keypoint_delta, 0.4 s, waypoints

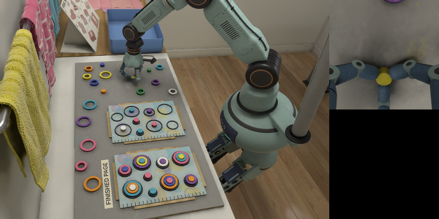R -77 823 1078, 0 100 0, -55 0 -83, 17, tips 0 -17 132, 14 8 133, -14 8 132. Base. Camera 839, 6 68 73, 100 -9 0

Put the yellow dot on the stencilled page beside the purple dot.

R505477493492500488509500513t500503498i495497497m505497497 B500500500
